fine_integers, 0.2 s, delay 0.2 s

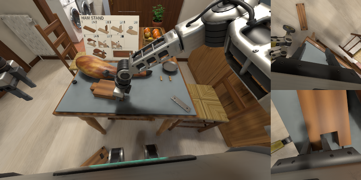R 402 60 793, 7 25 -97, 96 -28 0, 31. L 395 435 898, -1 2 -100, 95 31 0, 66. Base. Head -5 53. Camera 114 -7 1227, 60 -5 -80, -9 -100 0
40181,5970,79258,-23706,-17824,-3124,3145,39478,43456,89765,-18357,-25232,-240,6592,0,0,0,-886,9254

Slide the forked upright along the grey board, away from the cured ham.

39916,3730,80171,-23354,-18699,-2536,0,39478,43463,89763,-18356,-25232,-239,6592,2,2,-6,-883,9251
